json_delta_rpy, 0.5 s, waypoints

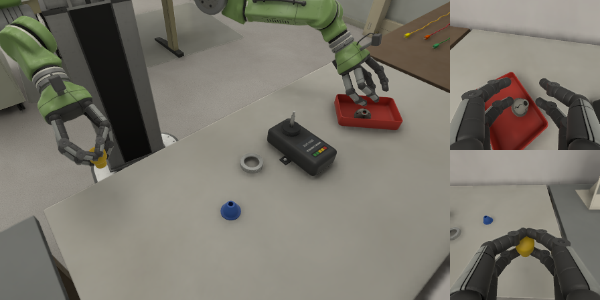R 555 -128 942, 79 15 -59, 19 -98 0, 0, tips 20 -2 144, 18 7 146, -18 14 146, -18 -14 146. L 632 568 883, 73 24 -64, 32 -95 1, 46, tips 19 31 147, 18 -31 147, -18 -27 146, -18 27 146. Base. Camera 1012 -98 1354, -61 33 -72, 49 87 -1

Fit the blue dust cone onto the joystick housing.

{"right": {"position": {"x": 0.3, "y": -0.4, "z": -0.2}, "thumb": {"thumb_x": -1.2, "thumb_y": 18.4, "thumb_z": -11.3}, "index": {"index_x": 0.0, "index_y": -34.1, "index_z": -22.2}, "middle": {"middle_x": 0.0, "middle_y": -33.4, "middle_z": -18.4}, "ring": {"ring_x": 0.0, "ring_y": 35.2, "ring_z": -20.2}}, "left": {"position": {"x": 29.1, "y": -182.8, "z": 55.1}, "rotation": {"roll": 0.3, "pitch": -2.2, "yaw": -11.4}, "grip": 0.37, "thumb": {"thumb_x": 0.0, "thumb_y": 0.2, "thumb_z": 0.0}, "index": {"index_x": 0.0, "index_y": 0.7, "index_z": -0.1}, "middle": {"middle_x": 0.0, "middle_y": -2.8, "middle_z": 0.8}, "ring": {"ring_x": 0.0, "ring_y": 3.3, "ring_z": 1.0}}, "base": {"forward": 0.0, "left": -0.1, "turn_left": 0.0}}
